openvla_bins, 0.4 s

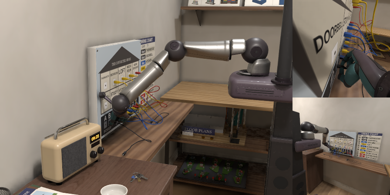R -170 133 1682, -43 75 51, 40 -35 85, 0, tips 15 36 105, 19 56 108, 6 45 63, -10 43 56, -22 42 51. Base. Camera 624, 1 -97 -24

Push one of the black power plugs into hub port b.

128 128 128 128 128 128 19 124 113 134 125 145 136 128 128 128 128 128 128 128 128 128 128 128 128
